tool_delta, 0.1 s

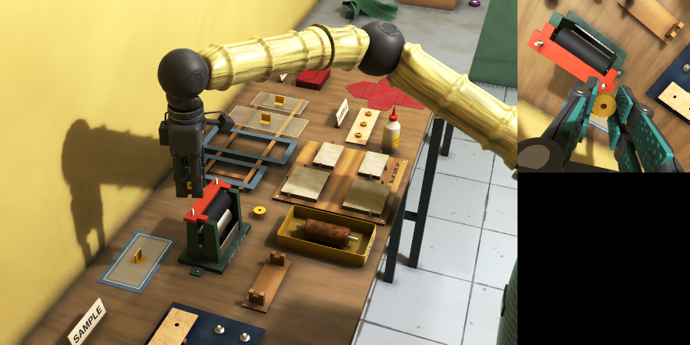R -129 736 1007, 0 100 -1, -5 -1 -100, 23. Camera 931, 0 58 82, 100 0 0

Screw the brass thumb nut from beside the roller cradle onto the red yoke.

R500501512500500500490
